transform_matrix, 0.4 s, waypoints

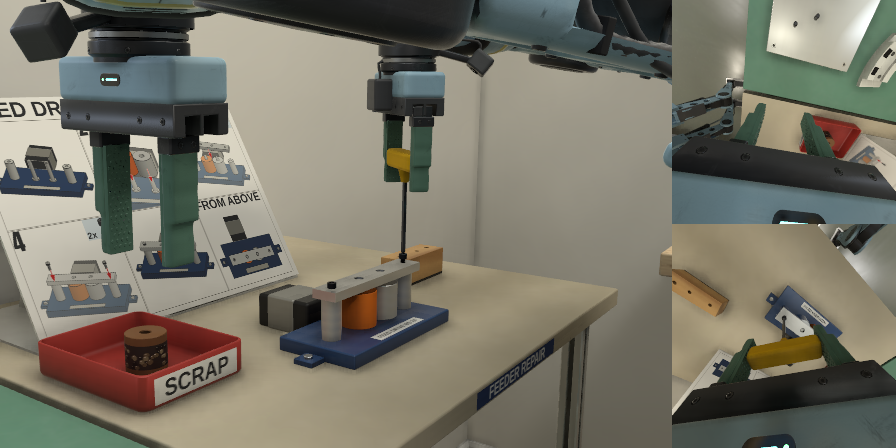R 471 -56 176, 0 0 -100, -74 68 0, 79. L 434 390 181, 1 0 -100, 100 -6 1, 50. Base. Camera 55 748 289, 53 -83 -19, -84 -54 0
right matrix: -0.675 -0.738 0.005 0.471 -0.738 0.675 0.005 -0.056 -0.006 0.000 -1.000 0.176; gripper: 0.079
left matrix: 0.059 0.998 0.010 0.434 0.998 -0.059 -0.001 0.390 0.000 0.010 -1.000 0.181; gripper: 0.050
base: 0.000 0.000 0.000

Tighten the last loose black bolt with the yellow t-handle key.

right matrix: -0.675 -0.738 0.005 0.471 -0.738 0.675 0.005 -0.055 -0.007 0.000 -1.000 0.170; gripper: 0.069
left matrix: 0.059 0.998 0.008 0.434 0.998 -0.059 -0.001 0.390 -0.001 0.008 -1.000 0.181
